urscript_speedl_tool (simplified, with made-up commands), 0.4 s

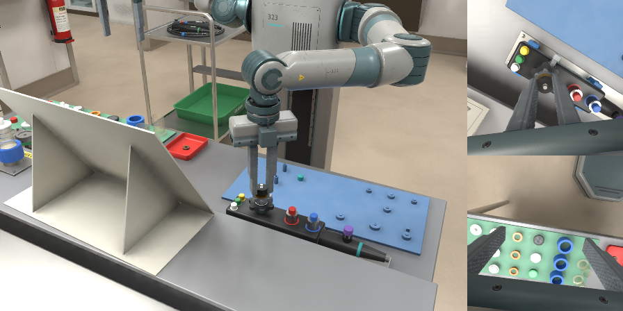R -364 389 1414, 0 100 0, 89 0 -45, 128. L 54 542 764, 0 100 0, 98 0 21, 24. Base. Camera 1520, -1 52 86, 100 1 0

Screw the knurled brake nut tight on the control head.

right: speedl(in_tool([0.000, 0.000, 0.000, 0.00, 0.00, 0.00]), a=5)
right: rq_move(0)
left: speedl(in_tool([0.000, 0.001, 0.001, 0.01, 0.00, 2.07]), a=5)
left: rq_move(255)
set_base([0.000, 0.000, 0.000])
